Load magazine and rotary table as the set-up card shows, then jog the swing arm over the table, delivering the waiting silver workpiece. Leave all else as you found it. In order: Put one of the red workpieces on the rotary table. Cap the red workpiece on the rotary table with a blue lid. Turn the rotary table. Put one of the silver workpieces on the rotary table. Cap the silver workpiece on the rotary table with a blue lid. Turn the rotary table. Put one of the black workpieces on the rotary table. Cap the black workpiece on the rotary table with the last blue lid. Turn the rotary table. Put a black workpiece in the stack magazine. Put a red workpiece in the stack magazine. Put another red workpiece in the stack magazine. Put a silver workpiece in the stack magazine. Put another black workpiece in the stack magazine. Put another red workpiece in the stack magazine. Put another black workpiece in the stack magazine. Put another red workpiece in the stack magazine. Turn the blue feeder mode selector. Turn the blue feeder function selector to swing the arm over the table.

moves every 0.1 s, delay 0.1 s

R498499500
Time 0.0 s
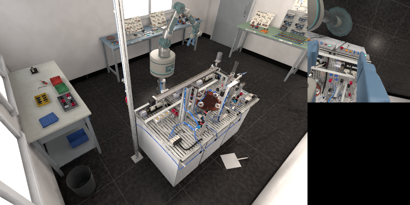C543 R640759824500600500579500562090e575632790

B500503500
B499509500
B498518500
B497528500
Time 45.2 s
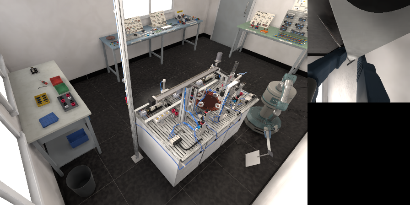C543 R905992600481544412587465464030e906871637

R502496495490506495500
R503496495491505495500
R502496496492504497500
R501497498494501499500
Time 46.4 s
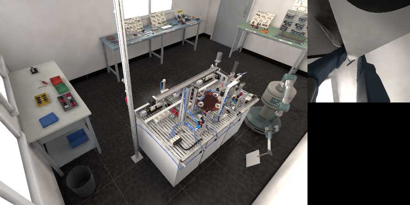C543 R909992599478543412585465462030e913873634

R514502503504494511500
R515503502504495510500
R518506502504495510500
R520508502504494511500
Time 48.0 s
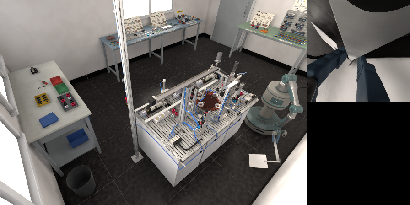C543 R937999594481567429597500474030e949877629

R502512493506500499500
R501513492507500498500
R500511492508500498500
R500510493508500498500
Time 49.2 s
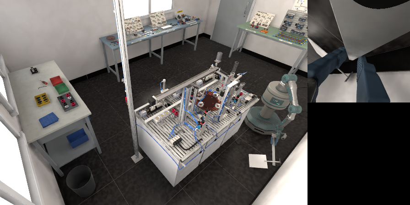C543 R937999598485582445597500474030e946877629

R507497525
R508497524
R513498520
R519498514
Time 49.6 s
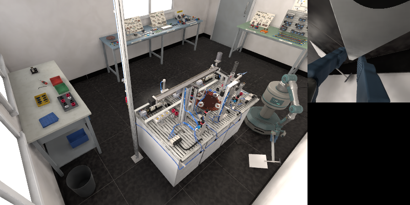C543 R941999608485583446597500474030e950877629

R524499505
R525500497
R523500494
R520499495
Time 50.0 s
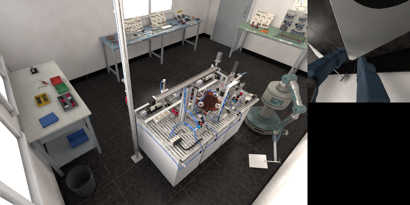C543 R951999608485583446597500474030e963877630

R512498498500500499500
hold
R500499500
hold
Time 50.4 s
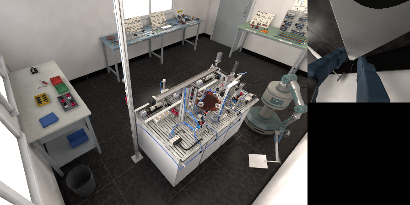C543 R954999608486583446597500474030e965877630

R499499500500499500500
R497499498500494500500
R496500496500489500500
R495500494500487500500
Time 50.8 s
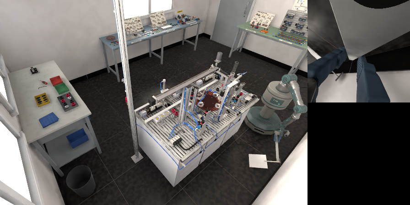C543 R953999607490583445598500482030e961877630

R495500493500488500500
R496499489500492500500
R498499484
R498498481
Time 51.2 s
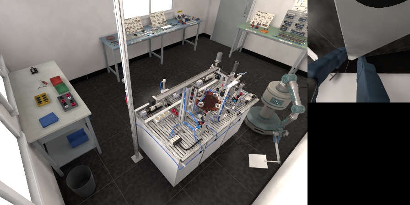C543 R951999604493585447600502490030e955877629

R495498482
R491497485
R486497490
R482497493
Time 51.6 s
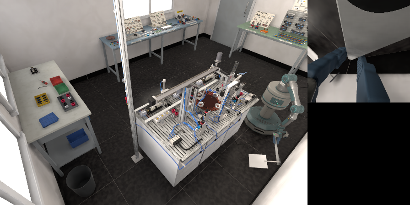C543 R946999600495585448600501492030e949876628

R480497495
R477497499
R473498503
R470498505
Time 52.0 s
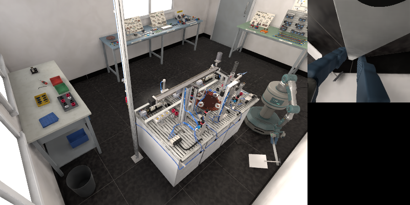C543 R936999599497583445600500495030e937877630

R470499507
R470499508
R469499508
R469498509
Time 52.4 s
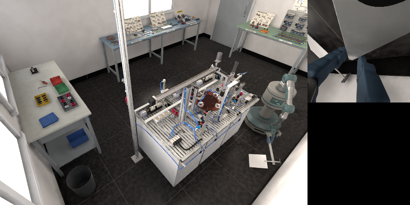C543 R923999603497583444600500494030e923877633

R470498510
R471498510
R471499510
R470499510
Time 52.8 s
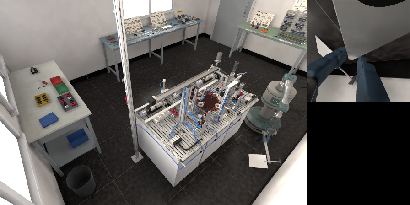C543 R910999607497583444600499494030e909877638

R471499511
R475499510
R480499508500500501500
R488498504
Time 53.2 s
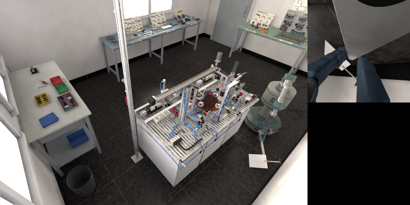C543 R899999611497583444600500495030e899877645

hold
hold
hold
R508499500500506500500
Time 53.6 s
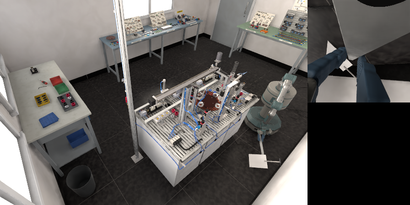C543 R898999611497583444600500494030e899877645

R513500500500513500500
R504500498499516500500
R489499496499517500500
R479498493500517500500
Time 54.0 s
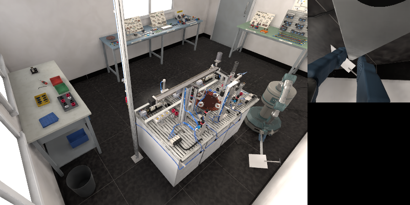C543 R899999610485583446596499472030e906877641

R474498491500515501500
R472498495499510501500
R471498499499505501500
R471498502
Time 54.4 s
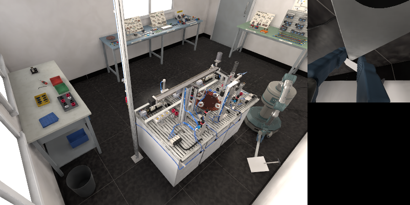C543 R887999608477583450591500458030e903877642

R472498502
R475497501
R480497502
R488498502
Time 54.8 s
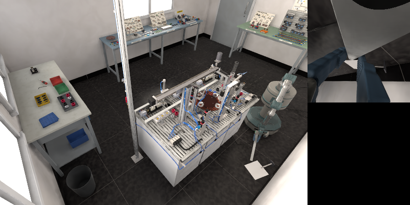C543 R876999608477583449591500458030e896877647

R496499501
hold
hold
R511493494501502500500
